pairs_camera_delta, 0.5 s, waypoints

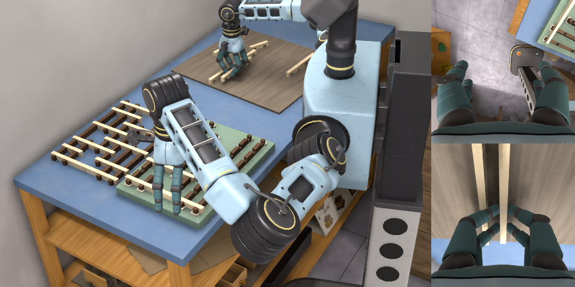R 58 -251 2122, 4 80 60, 80 33 -49, 6, tips 19 -10 130, 19 12 131, -19 11 130, -19 -11 130. L -78 86 1268, 6 80 60, 24 -59 77, 112, tips 19 65 131, 19 -65 131, -19 -65 131, -19 65 131. Base. Camera 1911, -6 -80 -60

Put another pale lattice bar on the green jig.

R: position x=-10 y=+8 z=-81 rotation rx=-0.6 ry=-10.2 rz=-7.6 grip=-6 thumb thumb_x=+0 thumb_y=+12 thumb_z=-6 index index_x=+0 index_y=-19 index_z=-9 middle middle_x=+0 middle_y=-18 middle_z=-9 ring ring_x=+0 ring_y=+17 ring_z=-8 | L: position x=+0 y=+0 z=+0 rotation rx=+0.1 ry=+0.0 rz=+0.0 index index_x=+0 index_y=+0 index_z=+0 middle middle_x=+0 middle_y=+0 middle_z=+0 ring ring_x=+0 ring_y=+0 ring_z=+0 | base forward=+0 left=+0 turn_left=+0.0
